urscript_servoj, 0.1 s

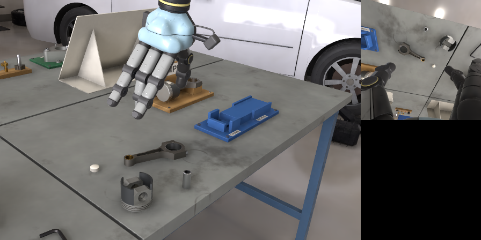R joints 14 30 7 110 -13 31 -80, 705 -115 213, 14 -8 -99, 14 99 -6, 126, tips 0 -77 176, 30 122 160, 0 72 178, -30 122 160. Torso joints 566. Camera 381 553 490, 35 -84 -42, -91 -41 5
servoj([0.2512, 0.5310, 0.1212, 1.9267, -0.2251, 0.5493, -1.3987])
rq_move(44)
set_thumb([0.000, -0.077, 0.176])
set_index([0.030, 0.122, 0.160])
set_middle([0.000, 0.072, 0.178])
set_ring([-0.030, 0.122, 0.160])
set_torso([0.566])

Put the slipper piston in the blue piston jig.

servoj([0.1336, 0.5223, 0.0334, 2.0022, -0.2907, 0.4171, -1.2223])
rq_move(69)
set_thumb([0.000, -0.071, 0.176])
set_index([0.030, 0.125, 0.156])
set_middle([0.000, 0.062, 0.178])
set_ring([-0.030, 0.125, 0.156])
